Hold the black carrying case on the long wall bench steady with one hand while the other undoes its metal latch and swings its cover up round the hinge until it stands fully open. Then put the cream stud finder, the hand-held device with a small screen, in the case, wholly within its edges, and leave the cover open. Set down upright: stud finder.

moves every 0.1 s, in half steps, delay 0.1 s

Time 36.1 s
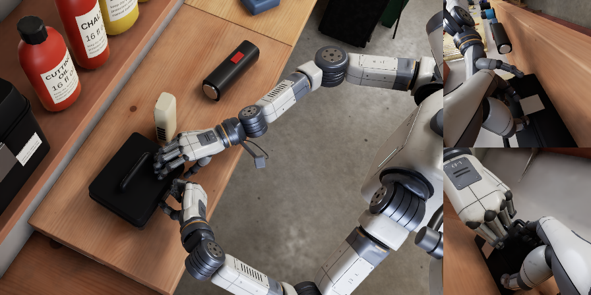C562 R490729347445577467427437474069t515506624i521589626m504591626r488589622l473590609e584706415 L486729335427553544448500414016t515476624i515434626m506457574r490460566l479461559e562728274

Rm500479498 Lt504477493i504524491m500500497r500500497
L498510498t504476491i505525489m500500497r500500497l501500498
Rm501478497 L499512496t504475490i505526488m500500497r500500497l501499498
Ri500499501 L503514493m500500497r500500497l500499498
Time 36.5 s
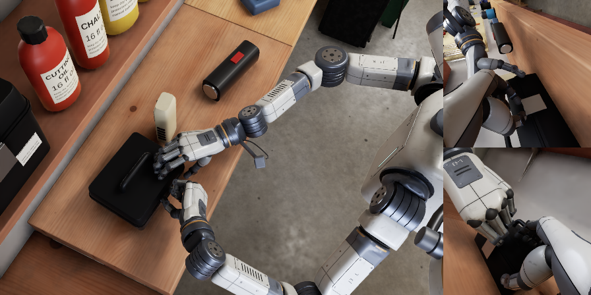C562 R490729347445577467427437474069t515506624i521588625m504591625r488589622l473590609e584706415 L486729335427552544448500414005t514469623i516440624m506456569r491460562l479461556e562728274

R496528501 L508514490m500500497l500500498
R496526503m500478497 L512516489m500500497r499500497l500500498
R495526505m499478497 L514516489m500500497r499499498l500499498
Rm498479498 L514516489
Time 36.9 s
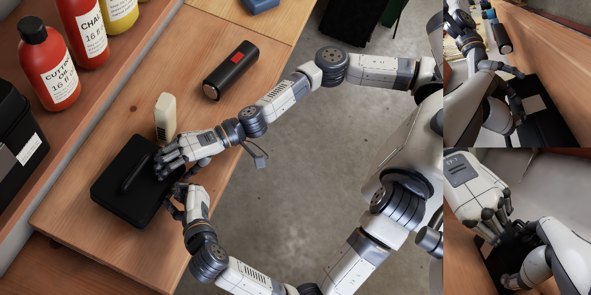C562 R490729347445577467427437474068t515506624i521588626m506589625r488589622l473590609e583706415 L487729334426551544449500414005t514468623i516440624m506456566r491460559l479460553e564729273

R495526507i499500500m498479498 L511516492
Rm498479498 L511514492m500499499r500499499l500499499
Ri500501500 L509512494
L505510495
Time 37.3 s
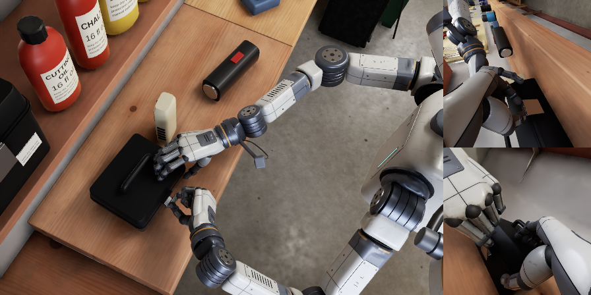C562 R490729346446577467427437474068t515506624i520588626m505589625r488589622l473590609e583705415 L491729331427552544449500414005t513468623i516440624m507456564r490459557l478458552e567730272

Rm499478498 L499508496t503483493i504521490r500499499l500500499
Lt503483493i503519491
Lt500506505i498492505m500501511r500501510l501503508
R496528509 L498502500t500504504i498493504r500502510
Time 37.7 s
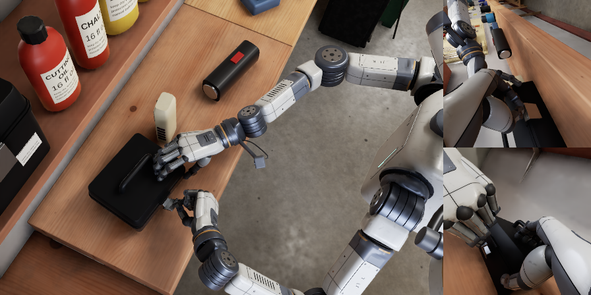C562 R490729346446577467427437473068t515506624i521588626m504589625r488589622l473590609e583705415 L492731331427553544449500414000t514458620i518450622m507455563r490458556l478458551e568731271

Rm499478497 Lt500501503i498496503
Lt501496501i500501501
Li500502501
Lt501501500i500499501
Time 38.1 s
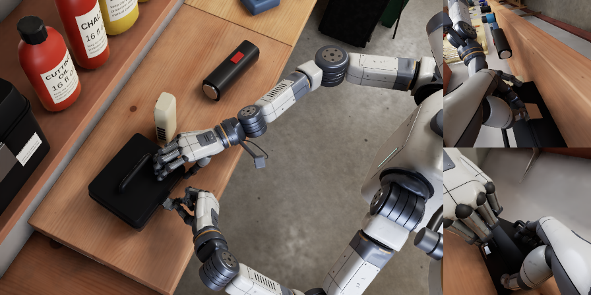C562 R490729346446577467427437473068t515506624i521588626m504589625r488589622l473590609e583705415 L492730330427553544448500414000t515461624i516447625m507457574r490460566l479461559e568731271

R497526507 L496504501t500516500i498480500
R498522502 L496502501t501521500i499470499
L496498501t500521499i499469497
R499522504 L493494497500498500500t500515499i500488499
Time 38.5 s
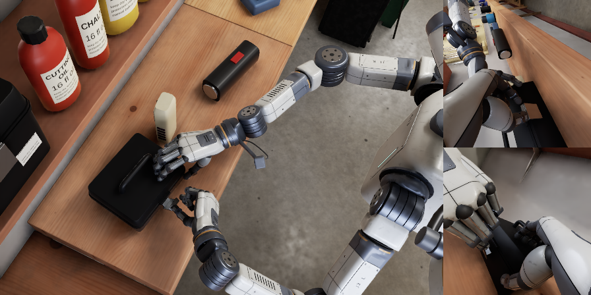C562 R490729346446577467427437473068t515506624i521588626m503589625r488589622l473590609e583705414 L492730330427553544448500414013t515472625i515431626m507456574r490460566l479461559e568731271

Rm501478497 L484492493500494500500t500506500i500500501
L475490489500490500500i500505502
Rm501478496 L471492486500488500500t500499500
L468496484500490500500
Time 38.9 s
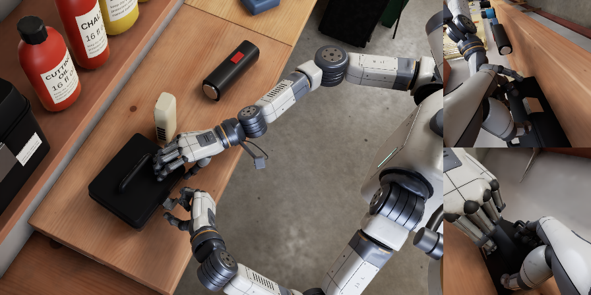C562 R489729346446578467426438474068t515506624i521588626m503588625r488589622l473590609e583705414 L490728329425553541452500412032t515486625i515420625m507456574r490460566l479461559e567729271

L473504487500494500500
L477514488
L488524490
L498528490
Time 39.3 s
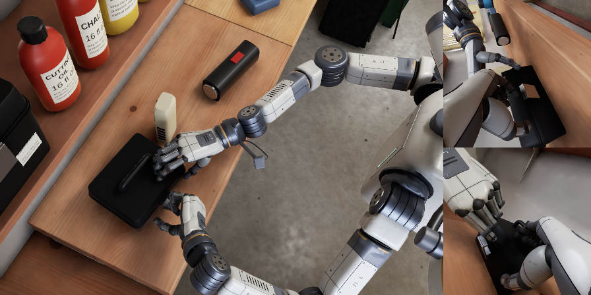C562 R489729346446578467426438474068t515506624i521588626m504588625r488589622l473590609e583705414 L484729326424553537457500410030t515484624i515422626m507456574r490460566l479461559e565728272

L506530491
R501522504 L513528491
R506506501501502494500 L507518494
R516486499499502494500 L500506500500498502500
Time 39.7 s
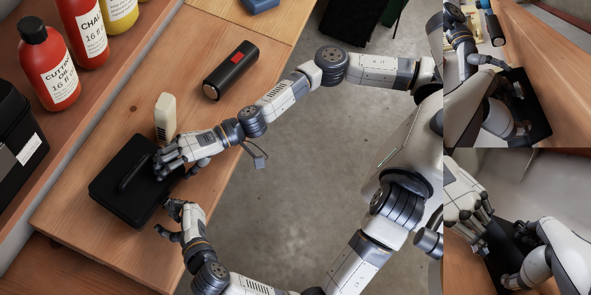C562 R489729346446578467426438474068t515506624i521588626m504588625r488589622l473590609e583705414 L485734324423553537457500410030t515484624i515422626m507456574r490460566l479461559e568731272

R526478515490506482500m501482497 L496500503
R532482536481514465500m501492499 L496498503502498502500
R535486550477518458500m500501500 L495498503502496502500
R537486550475518456500m500507502 L495498503500496502500
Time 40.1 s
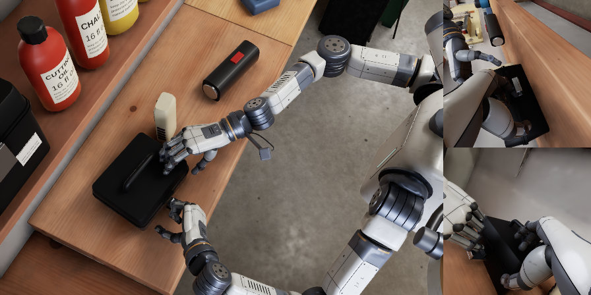C562 R495725350454582464418446482058t515506624i521588626m505569622r488589622l473590609e584700420 L485735324422552536458500409030t515484624i515422626m507456574r490460566l479461559e569732272

R537486550475518456500m499516503 L497500505500498502500
R534490548475518456500m500516502 L497500505
R525516534481512467500m500511501 L495500503
R516548517490506480500m500505500 L495500503
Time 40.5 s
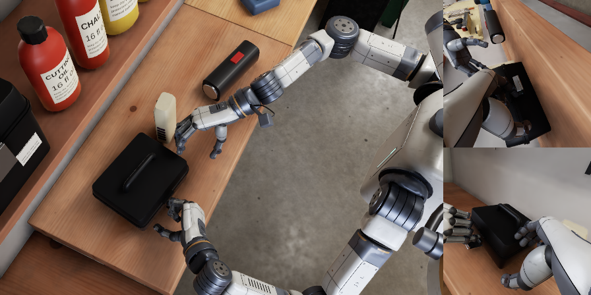C562 R503722360476585453403475503065t515506624i521588626m504583625r488589622l473590609e588694429 L484735325421550535459500409030t515484624i515422626m507456574r490460566l479461559e569733273

R507574503496504489500 L495502503
R499580496 L495502503
R494558491 L495500503
R492526489 L495500503e499494496
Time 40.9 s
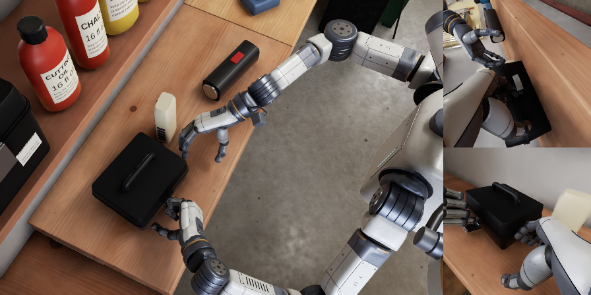C562 R506736362483585450401485507068t515506624i521588626m504588625r488589622l473590609e589700430 L483735325421550535459500409030t515484624i515422626m507456574r490460566l479461559e568732273

R491506487 L495502503i500499499
R491502487 L495502503
R494500491
Li499499500
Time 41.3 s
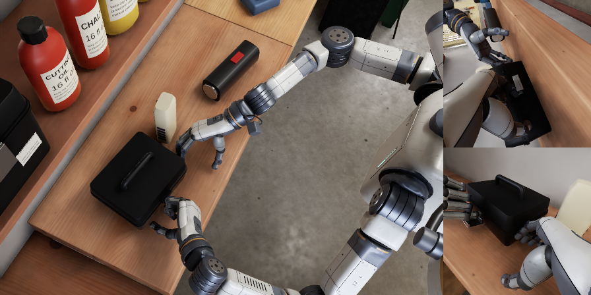C562 R504739360483585450401485507067t515506624i521588626m504588625r488589622l473590609e588702427 L482735326421550535459500409030t515484624i515422625m507456574r490460566l479461559e567731273

hold
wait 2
Ri501501499 Li500499501
L502498500
hold
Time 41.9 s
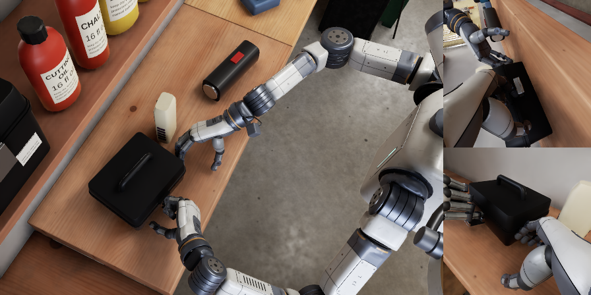C562 R504739359483585450401485507068t515506624i521588625m504588625r488589622l473590609e587702427 L481735326421550535459500409030t515484624i515422625m507456574r490460566l479461559e567731273

hold
Ri500500501 L498490502500502502500i500501500
R500496500 L496478503501504506500
R505474505 L495470503504502507500
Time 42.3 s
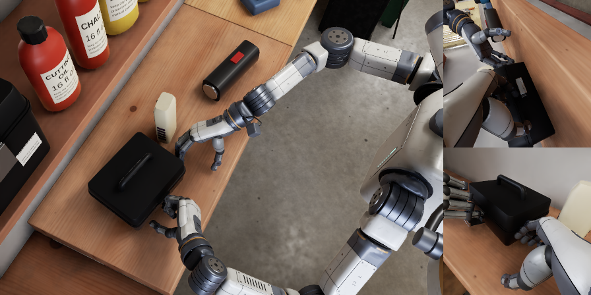C562 R504739359483585450401485507068t515506624i521589625m504588625r488589622l473590609e588702427 L481733326421549536458500409030t515484624i515422626m507456574r490460566l479461559e566731273

R507454505 L495468503504502507500
R496464493 L495464503504500507500i500500499
R485490478 L493464506504498509500
R488512480 L491462506506498511500
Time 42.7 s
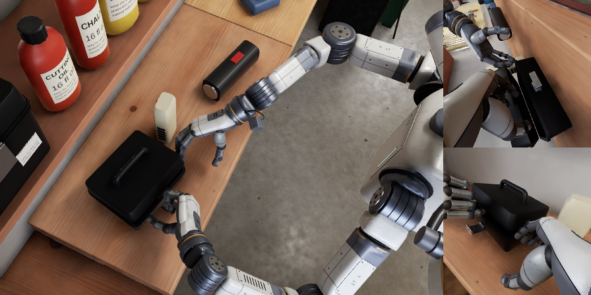C562 R503732358483585450401485507068t515506624i521588626m504588625r488589622l473590609e587698427 L480725327418544538458500409030t515484624i515422625m507456574r490460566l479461559e565730273

R496524493 L489462508506498511500
R500518500 L488462511504498511500i500499500
R500512502500500500500 L484460513504498511500
Ri498499500 L477460515506498511500
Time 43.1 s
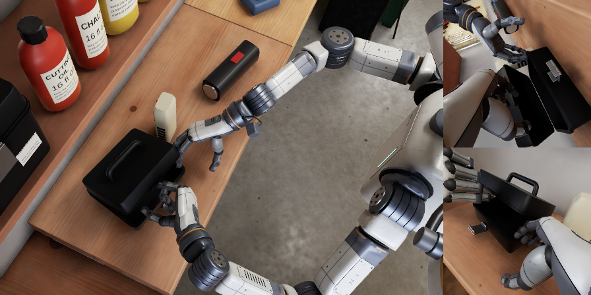C562 R502734356482585450402484507068t515506624i522589626m504588625r488589622l473590609e586699425 L478717329414535538459500409030t515484624i515422625m507456574r490460566l479461559e563729274

L473460520506498511500
Ri498498500 L468458523504498509500i499499501
L461460528504496507500
L454462534
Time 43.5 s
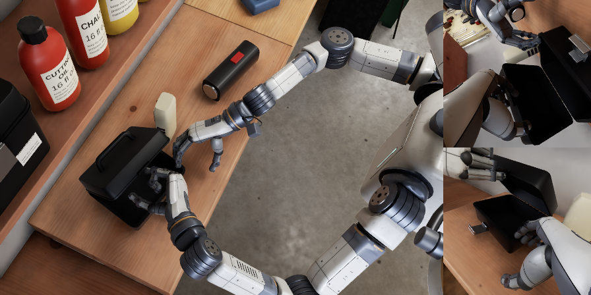C562 R502735356482584449402483507068t515506624i522589625m504588625r488589622l473590609e586700425 L471707334412527538461500408031t515484624i515421625m507456574r490460566l479461559e557726277

Ri498497500 L449464539500496502500
L447470539500496500500i500501500
Ri497497500 L447476539500496500500
L448484537
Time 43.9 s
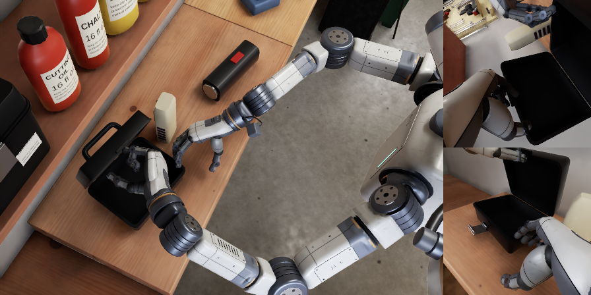C562 R502735356482584449402483507068t515506624i522589625m504588625r488589622l473590609e586700425 L460700342410526535463500407031t515484624i515421626m507456574r490460566l479461559e547720285

L454490534
L457496531
Ri498497500 L457500531
L459504529
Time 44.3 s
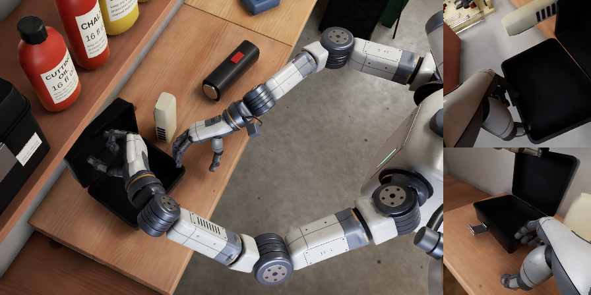C562 R502734356482584449402483507068t515506624i521589625m504588625r488589622l473590609e586700425 L450697349410526535464500407030t515484624i515422626m507456574r490460566l479461559e540714296

L466504523
L502498498
L541492469500498500500
Ri498496500 L558490455
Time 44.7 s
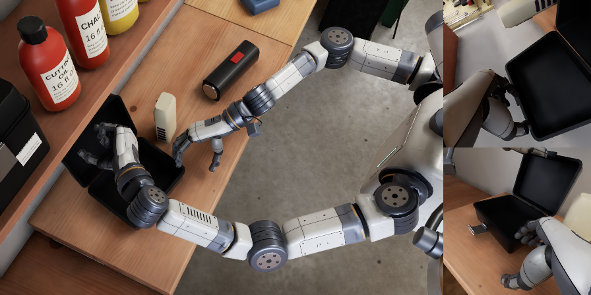C562 R502734356482584449402483507068t515506624i521589625m504588625r488589622l473590609e586700425 L447697351410526535464500407030t515484624i515422626m507456574r490460566l479461559e537711301

Rm500501500 L557490460
Ri498496501 L534494479
hold
Ri499496501m501501500 L500500500
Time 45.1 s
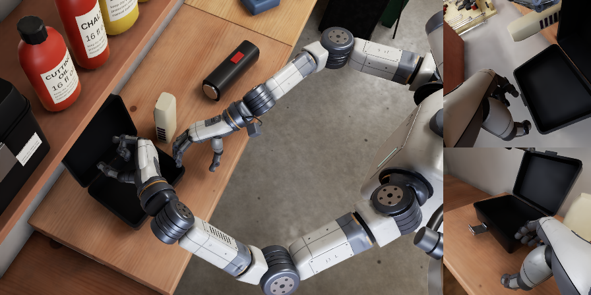C562 R502734356482584449402483507068t515506624i521589625m504588625r488589622l473590609e586700425 L457695344410526534465500406030t515484624i515422626m507456574r490460566l479461559e543716290

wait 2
R500510502i498496500 Lt500503500i501496500m499500504r500500501
Lt500512501i502487501m499497520r500501514l501502505
Rm500501500 Lt500521500i504480500m498477542r498489539l501500526
Lt500523499i505481499m498445544r497456552l497476546
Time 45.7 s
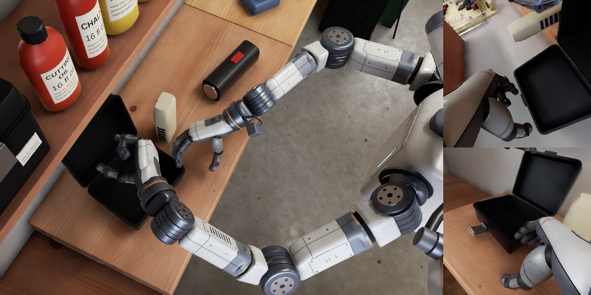C562 R502734356482584449402483507068t515506624i521588626m504588625r488589622l473590609e586700425 L457695344410526534465500406043t515492625i516412627m506456588r490462575l480463563e543716290

Lt500516498i504488498m499448528r496440539l491441538
Li503493498m500464508r500451515l493441516
Li501497499m500483500r501473500l497465498
Lm500492499r501488498l500487495
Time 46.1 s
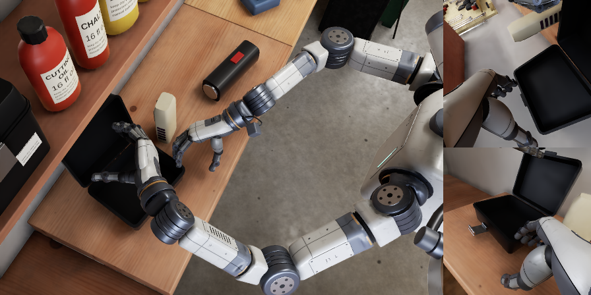C562 R502734356482584449402483507068t515506624i521588626m504588625r488589622l473590609e586700425 L457695344410526534465500406096t515512623i521398625m504399626r487402623l472406607e543716290

R500506502 L505500503l500494497
R503484505 L534492526499498494500l500495497
R513464512i499497499 L564484552496498489500l500497499
R539466531499500496500 L581482565495496487500
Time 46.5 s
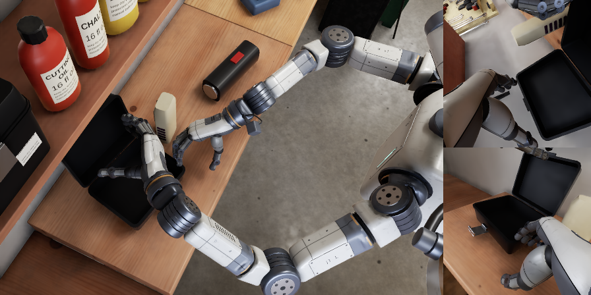C562 R503732357483585450402484507067t515506624i520586626m504589625r488589622l473590609e586699425 L462694348410529533465500406096t515512623i521396625m504394625r488394622l472397603e543717289

R563486548i501502500 L585486566495496487500
R572496555i501503500m500499500 L583500567495498487500
R576498554500500500500 L581514565495498487500l500499500
R578498553 L578528564497496486500
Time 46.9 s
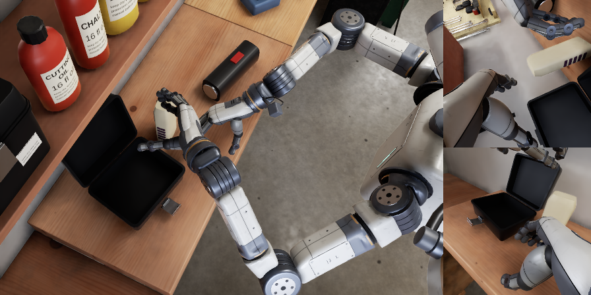C562 R516729367483585450401485507067t515506624i520587625m504589625r488589622l473590609e594697438 L480693363413538530468500405096t515512623i521396625m504394625r488394622l472396603e544716288

R576500554 L574538562497496486500
R577500556 L569546559495498487500
R577500556 L560550555496498489500
R576500554 L523556542498498492500
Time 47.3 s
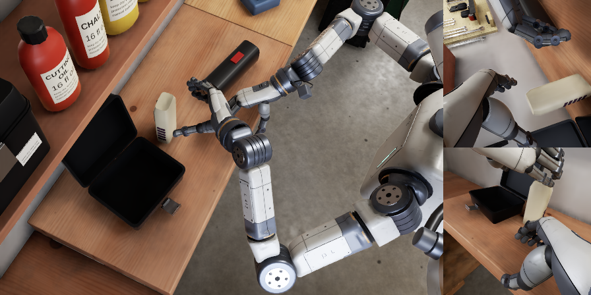C562 R533728379483585450401485508067t515506624i521588625m504588625r488589622l473590609e609697452 L496702376416547526470499405096t515512623i521396625m504394625r488394622l472397603e543719293

R572500551 L485560528
R545500530 L478540513500500498500
R516500509
hold
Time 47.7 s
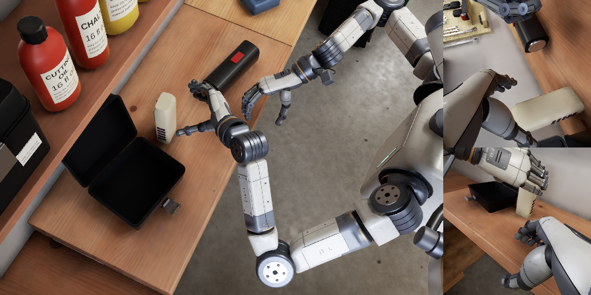C562 R545728388483585450401485508067t515506624i521588625m504588625r488589622l473590609e624697460 L496712381417550525471500404096t515512623i521396625m504394625r488394622l472397603e544724296

hold
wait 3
L500498498
hold
hold
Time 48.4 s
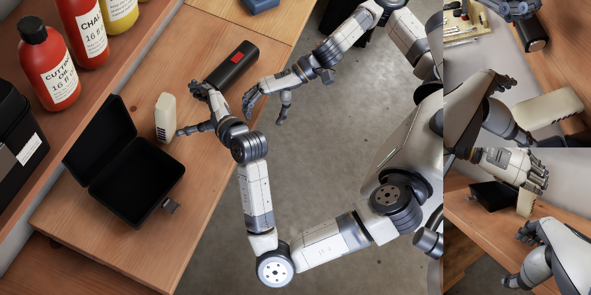C562 R545728388484585450401485507067t515506624i521588625m504588625r488589622l473590609e624697460 L496712381417550525471500404096t515512623i521396625m504394625r488394622l472397603e544724296

hold
L479514508t500496501i500505501m500506500r500505500l500504502
L460526514500498500500i500505501
L458526515t500493501i500503500m500506500r500505500l500505502
